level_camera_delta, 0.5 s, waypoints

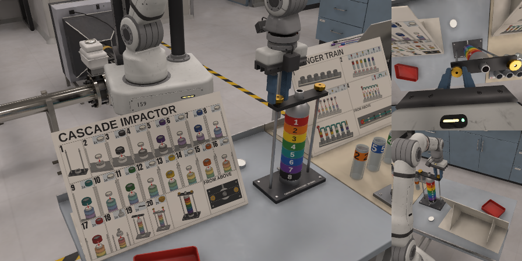R 181 398 828, 0 100 0, 88 0 47, 26. Base. Camera 683, -2 51 86, 100 3 0

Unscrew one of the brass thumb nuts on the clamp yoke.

R500499500500601499511 B500500500
